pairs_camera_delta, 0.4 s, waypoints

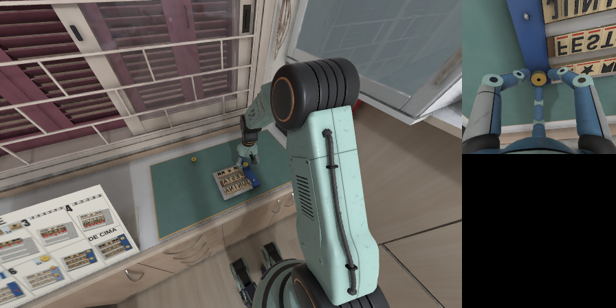R 75 48 787, -1 66 75, -96 -21 18, 35, tips 0 -25 146, 22 13 147, -22 12 146. Base. Camera 685, 0 -66 -75

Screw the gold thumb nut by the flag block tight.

position x=+0 y=+0 z=+0 rotation rx=+0.5 ry=-34.9 rz=-39.9 thumb thumb_x=+0 thumb_y=+0 thumb_z=+0 index index_x=+0 index_y=+0 index_z=+0 middle middle_x=+0 middle_y=+0 middle_z=+0 | base forward=-1 left=+0 turn_left=+0.0
